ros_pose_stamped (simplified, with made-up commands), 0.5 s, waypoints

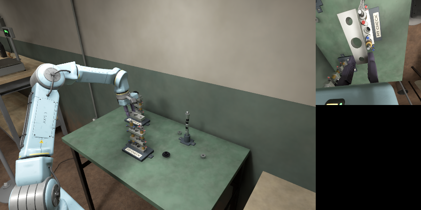R 595 148 221, 1 -20 -98, -100 0 -1, 30. Base. Camera -26 -592 767, 67 58 -47, 63 -77 -5
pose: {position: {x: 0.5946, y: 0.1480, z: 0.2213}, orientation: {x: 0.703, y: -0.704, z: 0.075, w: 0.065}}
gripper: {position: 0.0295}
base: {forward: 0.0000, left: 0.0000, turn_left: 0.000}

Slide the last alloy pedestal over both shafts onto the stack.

pose: {position: {x: 0.5849, y: 0.1409, z: 0.2209}, orientation: {x: 0.703, y: -0.704, z: 0.075, w: 0.066}}
gripper: {position: 0.0009}
base: {forward: 0.0001, left: 0.0000, turn_left: 0.000}
